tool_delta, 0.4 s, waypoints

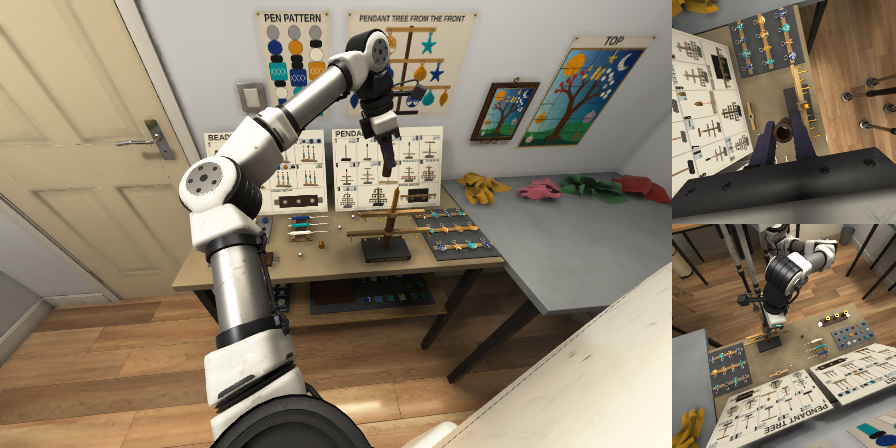R 132 246 527, 33 94 3, 8 0 -100, 22. Base. Camera 540, 0 66 75, 100 0 0

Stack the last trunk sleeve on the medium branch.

R516539518500500500478
